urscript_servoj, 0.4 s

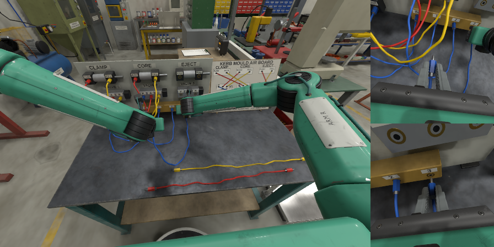R joints 95 21 -115 89 -135 57 -89, 755 -70 858, 70 0 -71, 0 -100 0, 15. L joints 123 23 -129 128 -130 66 -62, 557 90 956, 71 -1 -71, -1 -100 0, 15. Torso joints 569. Base. Head -6 44. Camera 137 -8 1364, 71 -7 -70, -10 -100 0
servoj([1.6569, 0.3597, -2.0132, 1.5561, -2.3567, 0.9995, -1.5503]) # right
rq_move(221) # right
servoj([2.1409, 0.4024, -2.2478, 2.2423, -2.2607, 1.1460, -1.0839]) # left
rq_move(221) # left
set_torso([0.569])
set_base([0.000, 0.000, 0.0000])
set_head([-0.0989, 0.7683])

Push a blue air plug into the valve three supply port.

servoj([1.6511, 0.3443, -2.0093, 1.4973, -2.3356, 0.9710, -1.5864]) # right
rq_move(254) # right
servoj([2.1406, 0.4026, -2.2479, 2.2415, -2.2604, 1.1449, -1.0847]) # left
rq_move(255) # left
set_base([0.000, 0.000, -0.0001])
